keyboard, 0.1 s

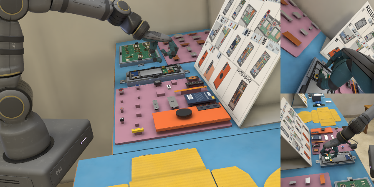R 43 308 964, 13 99 -1, 99 -13 -9, 14, tips 15 18 95, 15 53 91, 5 37 62. Base. Camera 352, -6 39 92, 99 14 0

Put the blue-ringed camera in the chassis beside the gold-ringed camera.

> a5 s7 e4 x5 thumb -1 1 -1
